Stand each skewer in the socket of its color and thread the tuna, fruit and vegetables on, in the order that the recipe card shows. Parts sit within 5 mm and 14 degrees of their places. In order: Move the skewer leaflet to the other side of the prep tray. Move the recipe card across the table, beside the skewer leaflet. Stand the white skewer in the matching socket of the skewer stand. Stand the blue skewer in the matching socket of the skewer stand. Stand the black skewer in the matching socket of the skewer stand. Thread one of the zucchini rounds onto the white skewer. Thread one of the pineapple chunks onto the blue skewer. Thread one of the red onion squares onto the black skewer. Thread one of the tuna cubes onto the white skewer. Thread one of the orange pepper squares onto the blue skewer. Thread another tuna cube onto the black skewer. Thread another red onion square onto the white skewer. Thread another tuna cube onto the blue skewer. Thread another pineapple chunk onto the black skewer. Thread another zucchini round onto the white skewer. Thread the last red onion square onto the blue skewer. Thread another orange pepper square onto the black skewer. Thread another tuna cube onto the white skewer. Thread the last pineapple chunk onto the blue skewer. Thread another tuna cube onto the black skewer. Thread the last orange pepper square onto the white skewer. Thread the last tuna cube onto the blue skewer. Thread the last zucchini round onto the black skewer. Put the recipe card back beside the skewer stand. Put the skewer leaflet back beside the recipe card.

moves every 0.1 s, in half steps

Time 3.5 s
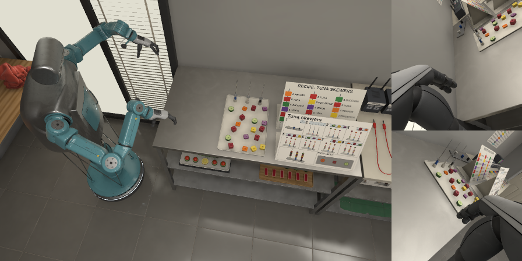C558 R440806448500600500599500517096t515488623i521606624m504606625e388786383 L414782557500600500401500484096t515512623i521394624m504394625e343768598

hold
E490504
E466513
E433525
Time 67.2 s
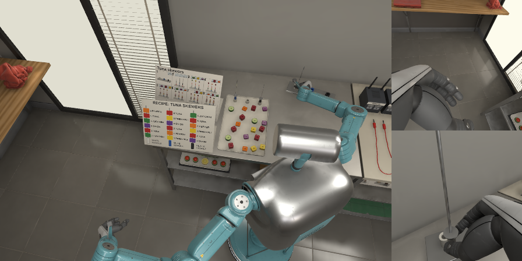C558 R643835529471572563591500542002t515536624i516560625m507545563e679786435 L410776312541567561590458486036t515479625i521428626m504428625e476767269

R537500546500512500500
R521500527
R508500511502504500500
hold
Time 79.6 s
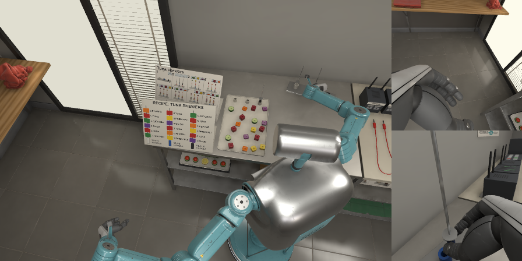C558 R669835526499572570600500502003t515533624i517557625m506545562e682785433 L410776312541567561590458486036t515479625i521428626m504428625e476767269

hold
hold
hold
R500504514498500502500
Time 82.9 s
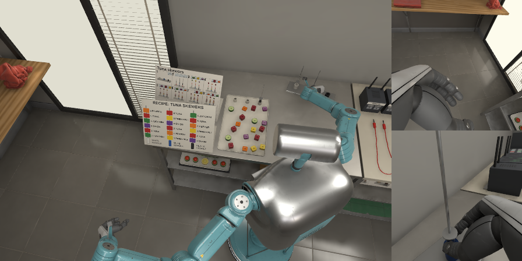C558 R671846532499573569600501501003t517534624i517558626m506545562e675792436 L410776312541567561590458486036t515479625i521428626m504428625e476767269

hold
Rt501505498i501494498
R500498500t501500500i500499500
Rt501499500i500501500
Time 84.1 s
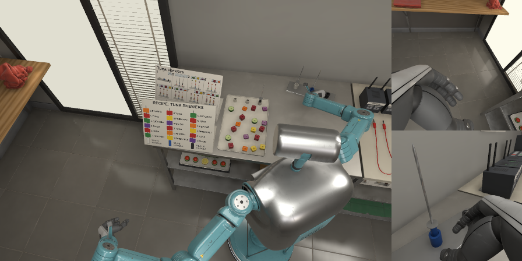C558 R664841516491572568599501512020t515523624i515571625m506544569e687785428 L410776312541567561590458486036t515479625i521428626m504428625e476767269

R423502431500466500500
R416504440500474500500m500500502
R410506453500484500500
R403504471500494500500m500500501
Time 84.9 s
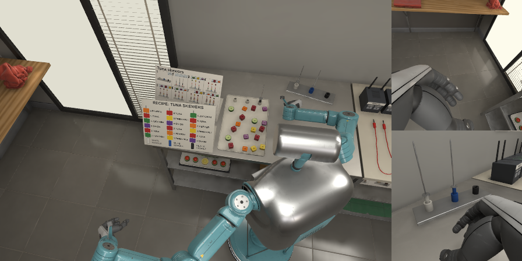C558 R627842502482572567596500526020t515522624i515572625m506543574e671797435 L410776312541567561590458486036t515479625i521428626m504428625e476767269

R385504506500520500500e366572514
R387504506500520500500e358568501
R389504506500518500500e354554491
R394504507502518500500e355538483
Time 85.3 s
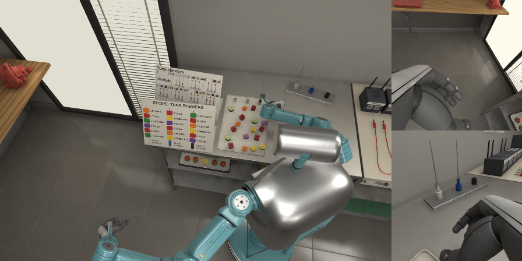C558 R600843504492573568599500511020t515522624i515572625m506543574e642811436 L410776312541567561590458486036t515479625i521428626m504428625e476767269

R401504505502516500500e360518478
R425504501502512500500e396502484
R451502501502508500500
R478500502
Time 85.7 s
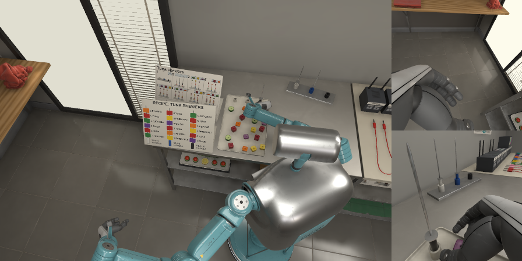C558 R585843504500572569600500501020t515522624i515572625m506543574e620812433 L410776312541567561590458486036t515479625i521428626m504428625e476767269

R492500501
hold
hold
hold
R505510519
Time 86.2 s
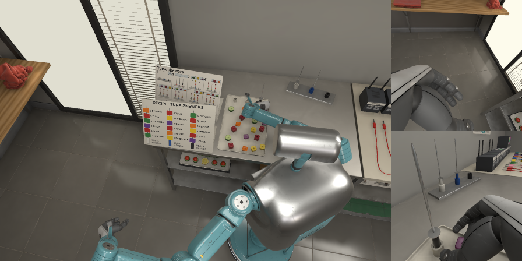C558 R584843505500572570600500501020t515522624i515572625m506543574e618811433 L410776312541567561590458486036t515479625i521428626m504428625e476767269

R509518537498498500500
R509522537
R507520527t500502500i500498500
R504514520t500504500i500496500
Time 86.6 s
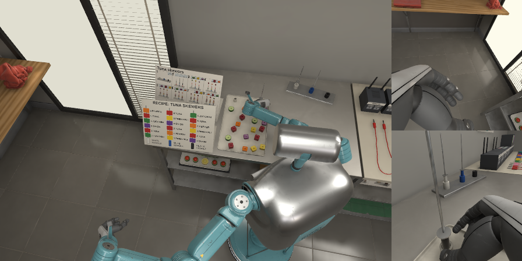C558 R585847511499572569600500502020t515522624i515571625m506543574e616809434 L410776312541567561590458486036t515479625i521428626m504428625e476767269

R501506518i500496500
Rt500504500i500496500
Rt500503500i500496500
Rt500503500i500496500
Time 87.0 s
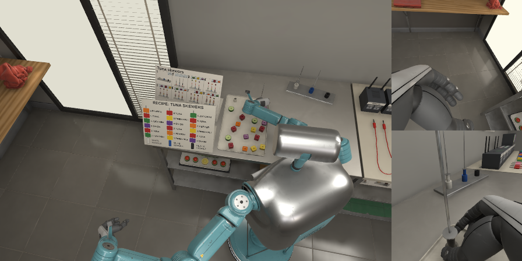C558 R585848514499572569600500502013t516527624i516566625m506543574e615808434 L410776312541567561590458486036t515479625i521428626m504428625e476767269

R500500500t500503500i500495500
Rt500503500i500495500
Rt500503500i500495500
Rt499503500i500495500
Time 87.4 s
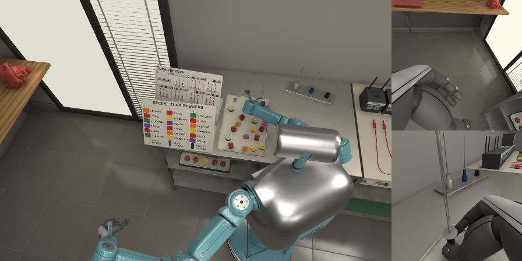C558 R585848514499572569600500502007t516530624i516561626m506543574e615808435 L410776312541567561590458486036t515479625i521428626m504428625e476767269

Rt499503500i500495500
Rt500504500i501495500
Rt500501500i500497499
Rt500505498i501493497m500500499
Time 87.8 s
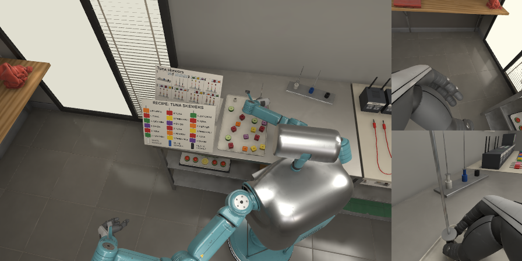C558 R585848514499572569600500502004t515532625i516558626m506543574e615808435 L410776312541567561590458486036t515479625i521428626m504428625e476767269

R500496500t501509497i502490496m500500497
R500490500t501511496i502490496
R500476500i502490497m500500497
R500460500t501510497m500500497
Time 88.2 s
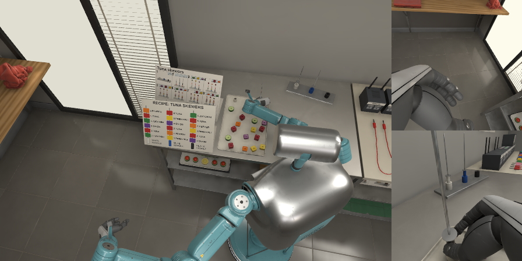C558 R585846514499572569600500502002t515533624i517557625m506544571e616808435 L410776312541567561590458486036t515479625i521428626m504428625e476767269

R506452501m500500497
R516452501i501489496m500500497
R541464501
R576482503t502510498m500500497
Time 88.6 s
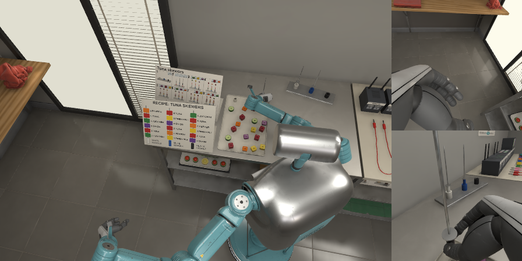C558 R589837514499572569600500502002t515533624i516557625m506544568e621808437 L410776312541567561590458486036t515479625i521428626m504428625e476767269

R600496502e598514503
R610498503
R608498501m500500497
R608498501
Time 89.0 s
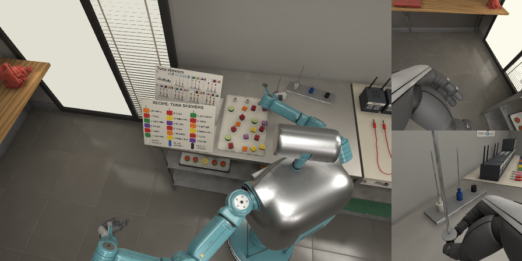C558 R608836514499572569600500502003t515533624i516556625m506544566e642810436 L410776312541567561590458486036t515479625i521428626m504428625e476767269

R608498503500502500500
R608498503m500501499e592488482
R608498503e592482480
R610498501e589480476
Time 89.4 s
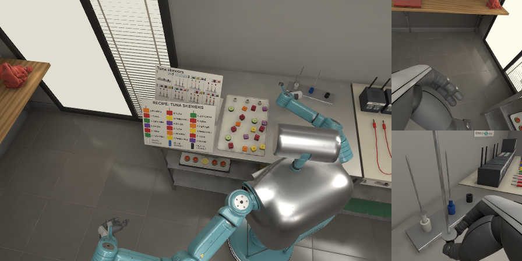C558 R634836515499572569600500501003t515533624i516556625m507545563e661809432 L410776312541567562590458486036t515479625i521428626m504428625e476767269

R608498501e583476473
R608498501e578470470
R608498503e576464468
R608498501e572460469
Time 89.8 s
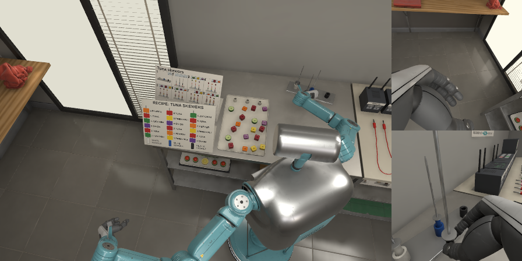C558 R657835515499572569600500501003t516533624i516556625m507545563e678802426 L410776312541567561590458486036t515479625i521428626m504428625e476767269

R608498501e566456470
R608498501e562452471
R606498501502500500500e554450472
R600496502e546448475
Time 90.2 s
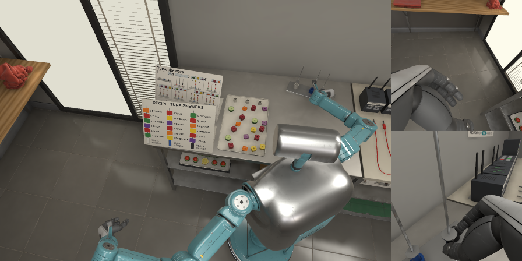C558 R679835515499572569600500501003t516533624i516556625m507545563e691793420 L410776312541567562590458486036t515479625i521428626m504428625e476767269

R584496501
R557498500
R533500500
R512500500
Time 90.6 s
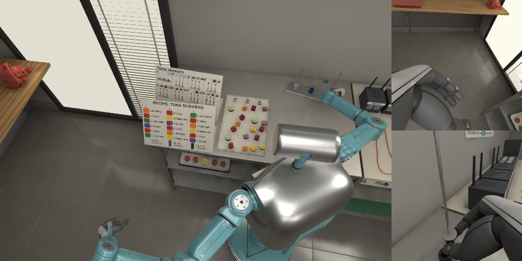C558 R692835516499572570600500501003t516533624i516556625m507545563e696786417 L410776312541567561590458486036t515479625i521428626m504428625e476767269

hold
hold
R500500500
R500502502
R502506512
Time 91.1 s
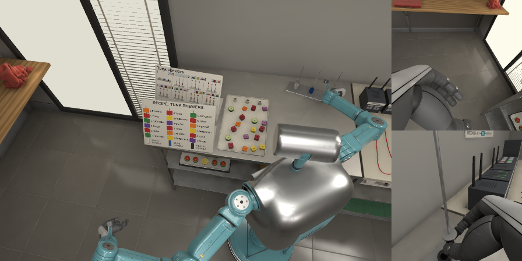C558 R693835516499572569600500501003t516533624i516556625m507545563e696786417 L410776312541567561590458486036t515479625i521428626m504428625e476767269

R502510522500502500500
R500514524
R499514518
R500508510
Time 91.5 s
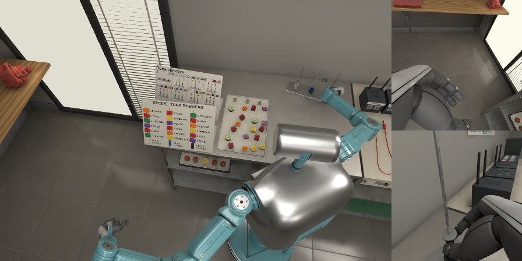C558 R693837520500572569600500500003t516533624i516556625m507545563e692791420 L410776312541567561590458486036t515479625i521428626m504428625e476767269

hold
R502500500500500498500
hold
hold
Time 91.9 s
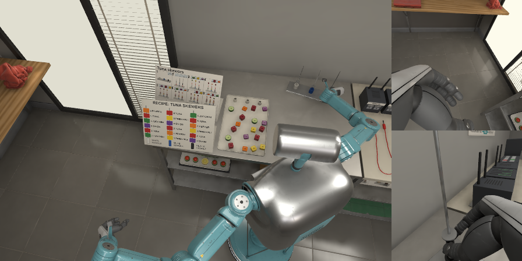C558 R693838521500572569600499500003t516533624i516556625m507545563e692792420 L410776312541567561590458486036t515479625i521428626m504428625e476767269

hold
R500500500
R500502500500498502500
R500506500t501511497i501491497
R500506500
R500508500
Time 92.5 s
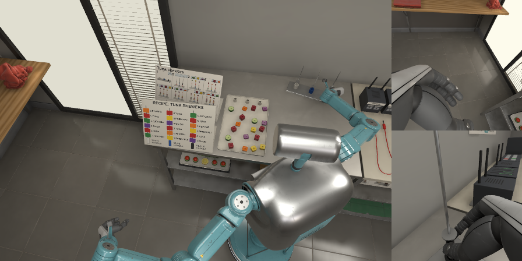C558 R693839521499572569600500501003t516533624i516557625m507545563e692792420 L410776312541567561590458486036t515479625i521428626m504428625e476767269

R500508500
R500510500
R500512500
R498512500
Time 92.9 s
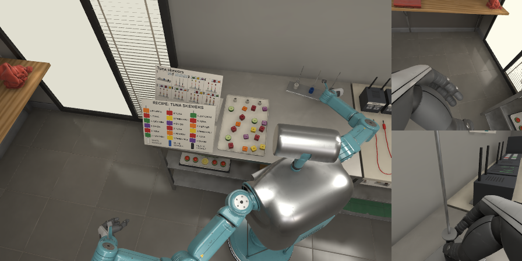C558 R693841521499572569600500501003t516533624i516557626m507545563e691793420 L410776312541567561590458486036t515479625i521428626m504428625e476767269

R498512500
R500512500
R500512500
R500510500
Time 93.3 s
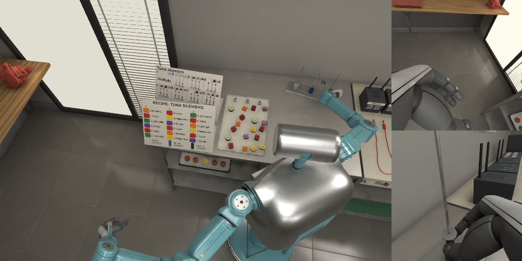C558 R693843521499572569600500501003t515533624i516557626m507545563e690794420 L410776312541567561590458486036t515479625i521428626m504428625e476767269

R500510500
R500510500
R500510498
R500508498
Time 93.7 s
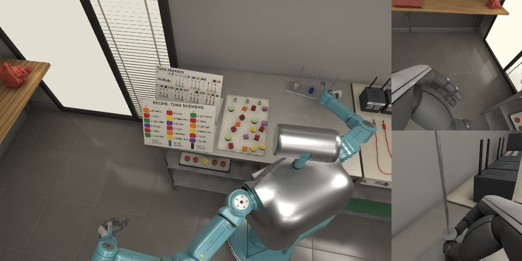C558 R693845521499572569600500501003t515533624i516557626m507545563e690796420 L410776312541567561590458486036t515479625i521428626m504428625e476767269

R500506500
hold
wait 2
Rt501505498i501495498
R500498500t499500500i500499500
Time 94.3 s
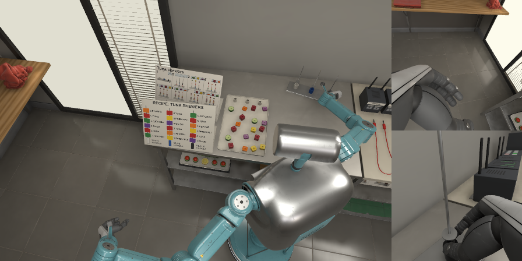C558 R693846521499572569600500501003t516533624i516557626m507545563e689796420 L410776312541567561590458486036t515479625i521428626m504428625e476767269

R500496500t500499500i500501500
R500496498t500498500i500502500
R500492490i500502500
R498486478t500501500i500499500
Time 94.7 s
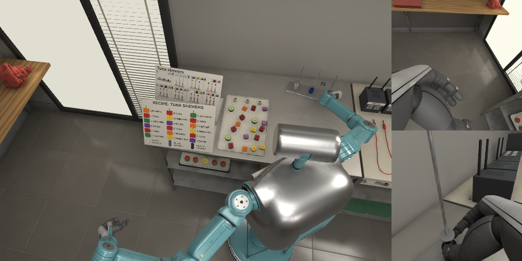C558 R693845520499572569600500501006t515531624i516559626m507545563e690795419 L410776312541567561590458486036t515479625i521428626m504428625e476767269

R493478461498498498500t500495500i499506500m500500502e534458484
R481474449498494498500t500490500i499512500m500498504
R448482450497482496500t500485500i499517500m500499507
R416492460495470497500t500486500i500515500m500499504
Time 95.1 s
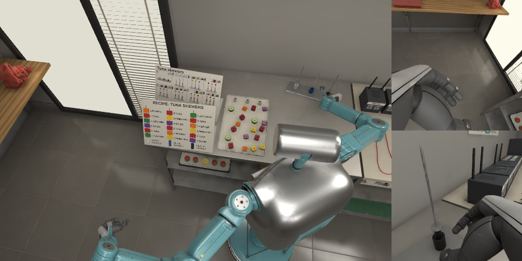C558 R688841510496573569600498507020t515522624i515570626m507543567e697786415 L410776312541567561590458486036t515479625i521428626m504428625e476767269

R396498466493464495500t500492500m500500506
R393500468491464495500m500500505
R392502466491462495500
R392500466493462495500e495508505
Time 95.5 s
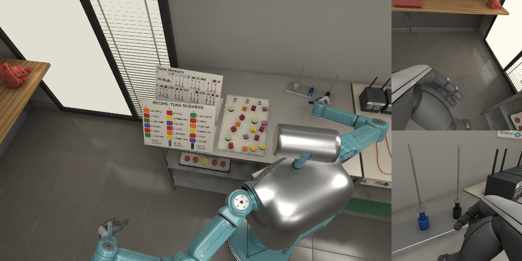C558 R663841502480577560593496536032t515514624i515579626m507543574e698785415 L410776312541567561590458486036t515479625i521428626m504428625e476767269

R392498466493462495500
R393498468493462495500
R391500469493462495500
R393500468493462495500
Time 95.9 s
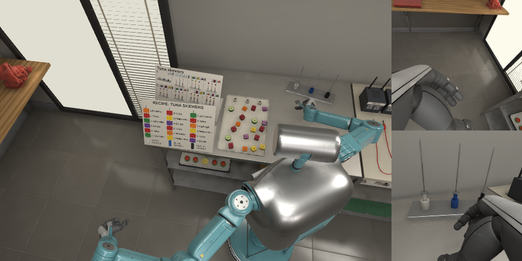C558 R639841495468581549580494560032t515514624i515579626m507543574e695791416 L410776312541567561590458486036t515479625i521428626m504428625e476767269

R393500468493462495500
R393498468493462495500e468534516
R391500469493462497500e463532519
R391500469493462497500e457534520
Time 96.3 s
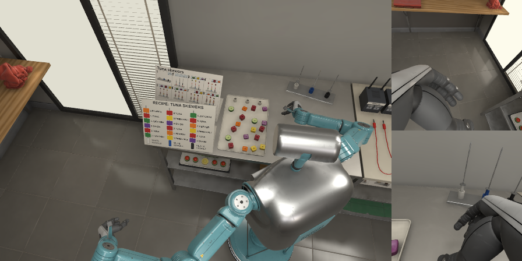C558 R616841487460584535560495580032t515514624i515579626m507543574e688799419 L410776312541567561590458486036t515479625i521428626m504428625e476767269

R391500469493462495500e451538523
R391498469493462495500e448536526
R391500469493462495500e444532526
R395502468493464495500e439526525
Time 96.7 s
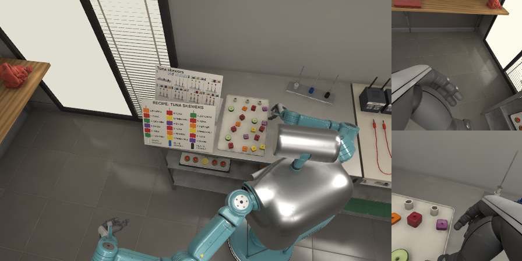C558 R596841481456587522539497592032t515514624i515579626m507543574e676807424 L410776312541567561590458486036t515479625i521428626m504428625e476767269

R408510472493464495500
R425518479495468497500
R457516489496480499500
R485506497
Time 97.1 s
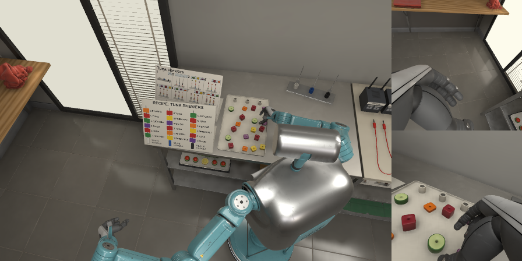C558 R580844476456589508518500598032t515514624i515579626m507543574e667810427 L410776312541567561590458486036t515479625i521428626m504428625e476767269

hold
hold
hold
R486510511
R469520520
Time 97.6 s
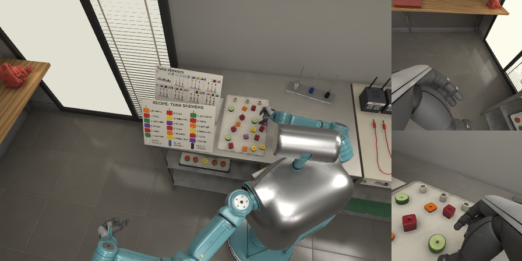C558 R580844476455589508519500598032t515514624i515579626m507543574e666811428 L410776312541567561590458486036t515479625i521428626m504428625e476767269

R467526522
R477526516
R487532508
R496538503t500504500i500497500
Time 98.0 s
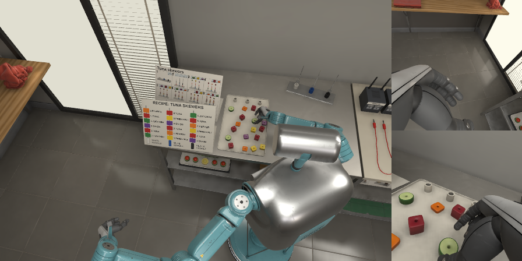C558 R574850480456589508518500598032t515514624i515579626m507543574e660814428 L410776312541567561590458486036t515479625i521428626m504428625e476767269

R500536500t500510500i500491500
R500526498t500506500i500493500
R500514500t500506499i500495499
Rt500501500i500497500
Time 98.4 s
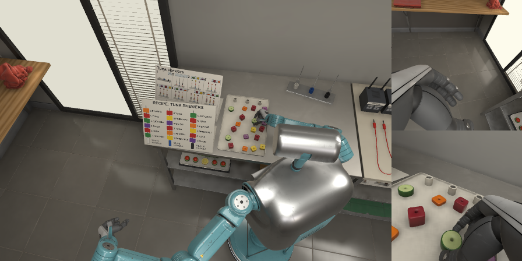C558 R574856480455589508519500598021t515522624i515572626m507543574e660816426 L410776312541567561590458486036t515479625i521428626m504428625e476767269

Rt500503500i500495500
Rt500500501i500498500
Rt500505499i500494498m500500499
Rt501510497i501490497m500500497
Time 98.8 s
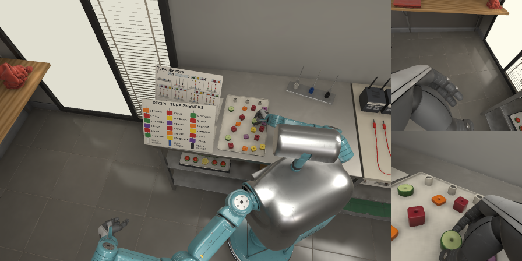C558 R574856480455589508519500598020t515522625i515570625m507543574e660816426 L410776312541567561590458486036t515479625i521428626m504428625e476767269

Rt501512497i502490497
R500492500t501513498i502489498m500500497
R500478500m500500497e506490509
R507458505m500500497e511482514
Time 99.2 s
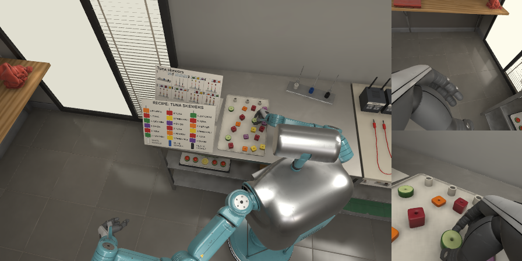C558 R574855480455589508519500598017t515524624i516569625m507544570e660815427 L410776312541567561590458486036t515479625i521428626m504428625e476767269

R516442511i501488497m500500497e515476518
R535436524500504500500e527468517
R556436539500506500500t501511497m500500497e541458515
R572438550500506500500e549454512
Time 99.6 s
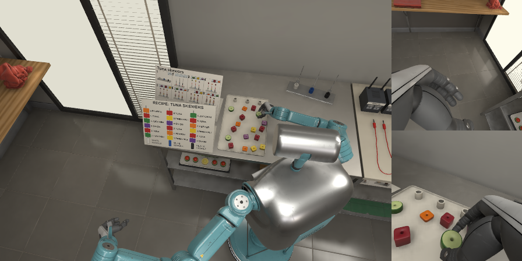C558 R581841485456589509521500598017t515524624i516569625m507544566e666808430 L410776312541567561590458486036t515479625i521428626m504428625e476767269

R577440553500508500500m500500497e550452507
R577440553500508500500e548450506
R577440553500508500500
R577442553500508500500m500501499
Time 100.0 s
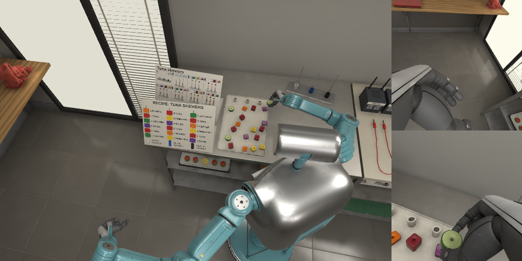C558 R597829496456589512526500596017t515524624i516569625m507544564e676798432 L410776312541567561590458486036t515479625i521428626m504428625e476767269

R577442553500508500500
R577444553500506500500
R579448555500506500500
R581452557500508500500
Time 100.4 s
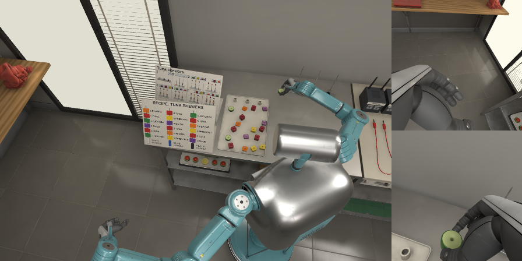C558 R611818506457589514530500595018t515524624i516569625m507545563e682789431 L410776312541567561590458486036t515479625i521428626m504428625e476767269

R583456556500508500500
R583458556500508500500
R585462558502508500500
R586464560502508500500
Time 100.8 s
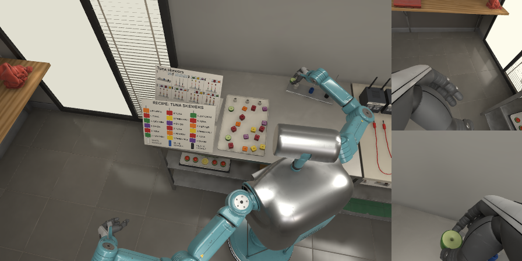C558 R631808520457589516536500593018t515524624i516569625m507545563e685783431 L410776312541567561590458486036t515479625i521428626m504428625e476767269

R586466560500508498500e494478513
R584466558500508498500
R579466555502508500500
R565474545502506500500
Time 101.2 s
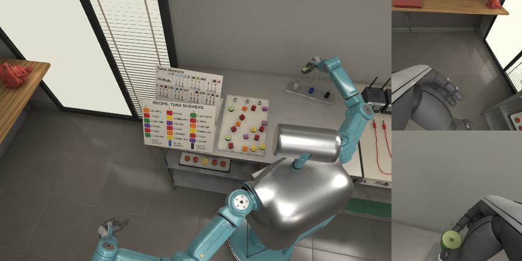C558 R649801532458589518541501591018t515524624i516569625m507545563e683780435 L410776312541567561590458486036t515479625i521428626m504428625e476767269

R546482532502504500500
R526490518
hold
hold
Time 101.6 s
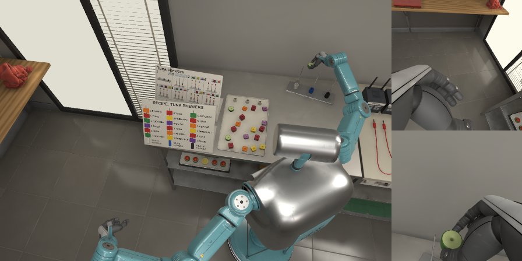C558 R655798537459589519543500590018t515524624i516569625m507545563e680778437 L410776312541567561590458486036t515479625i521428626m504428625e476767269

R500500500500502500500
hold
hold
R483502517500500498500
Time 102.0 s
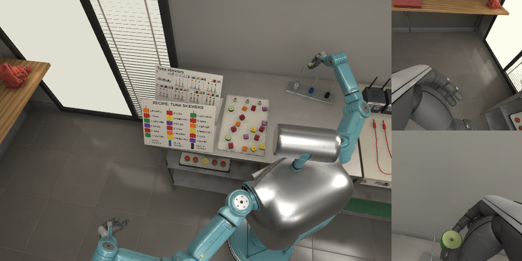C558 R655798537459589520543500590018t515524624i516569625m507545563e680778437 L410776312541567561590458486036t515479625i521428626m504428625e476767269

R467506532
R462508535
R472508525
R488510512
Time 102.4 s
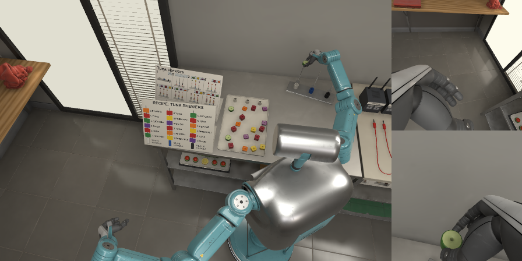C558 R649800543459589519543500590018t515524624i516569625m507545563e671778443 L410776312541567561590458486036t515479625i521428626m504428625e476767269

R499514504
R500520502
R498526500
R500546500
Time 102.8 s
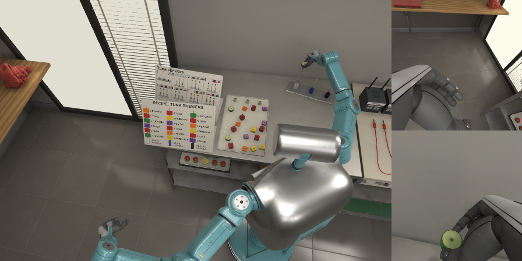C558 R649803544460589519543500590018t515524624i516569625m507545563e671780443 L410776312541567561590458486036t515479625i521428626m504428625e476767269

R500566500
R500578500
R500580500
R502578500
